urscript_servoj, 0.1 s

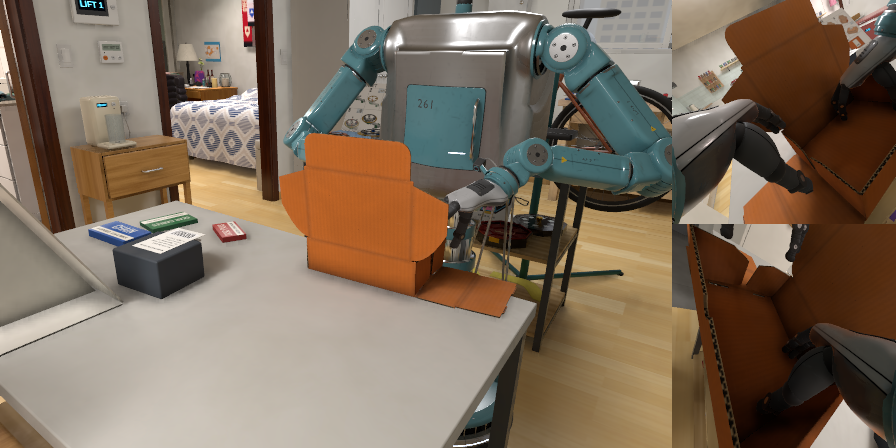R joints 38 26 -59 102 31 -61 17, 451 -42 17, 1 1 -100, 73 69 1, 83, tips 15 -1 125, 21 97 126, 4 96 125. L joints 10 47 -34 129 15 -48 49, 429 152 91, 22 -32 -92, -93 20 -30, 88, tips 16 5 125, 21 -98 126, 5 -98 125. Torso joints 330. Base. Camera 1199 476 415, -76 -56 -34, -60 80 1
servoj([0.6678, 0.4602, -1.0225, 1.7868, 0.5361, -1.0584, 0.2932]) # right
rq_move(35) # right
set_thumb([0.015, -0.001, 0.125]) # right
set_index([0.021, 0.097, 0.126]) # right
set_middle([0.004, 0.096, 0.125]) # right
servoj([0.1806, 0.8156, -0.5912, 2.2462, 0.2605, -0.8408, 0.8569]) # left
rq_move(22) # left
set_thumb([0.016, 0.005, 0.125]) # left
set_index([0.021, -0.098, 0.126]) # left
set_middle([0.005, -0.098, 0.125]) # left
set_torso([0.330])
set_base([0.000, 0.000, 0.0000])

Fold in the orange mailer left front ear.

servoj([0.6547, 0.4681, -1.0261, 1.7789, 0.5311, -1.0355, 0.2860]) # right
rq_move(29) # right
set_thumb([0.015, -0.003, 0.125]) # right
set_index([0.021, 0.096, 0.126]) # right
set_middle([0.004, 0.098, 0.125]) # right
servoj([0.1623, 0.8785, -0.5650, 2.2616, 0.2935, -0.8323, 0.9214]) # left
rq_move(23) # left
set_thumb([0.015, 0.004, 0.125]) # left
set_index([0.021, -0.098, 0.125]) # left
set_middle([0.005, -0.099, 0.125]) # left
